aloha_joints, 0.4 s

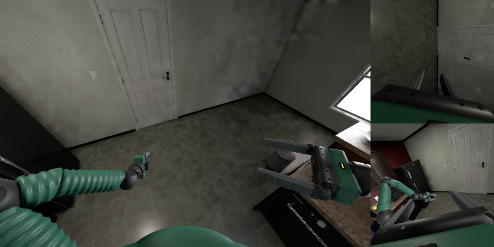R joints 39 -18 -20 120 61 109 75, 305 -214 1611, 51 81 -28, 83 -55 -9, 110. L joints 65 46 65 141 29 -42 -149, 534 228 1231, 77 0 -64, 64 1 77, 48. Torso joints 915. Base. Head 0 43. Camera 115 2 1908, 73 0 -68, 0 -100 0
[1.127, 0.803, 1.126, 2.460, 0.502, -0.736, -2.606, 0.44, 0.689, -0.308, -0.343, 2.091, 1.069, 1.905, 1.309, 1.00, 0.915, 0.000, 0.000, 0.000, -0.002, 0.749]

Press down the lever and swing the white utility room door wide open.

[1.130, 0.802, 1.128, 2.463, 0.500, -0.737, -2.604, 0.44, 0.689, -0.311, -0.345, 2.092, 1.068, 1.907, 1.309, 1.00, 0.915, 0.129, -0.027, 0.002, -0.001, 0.749]
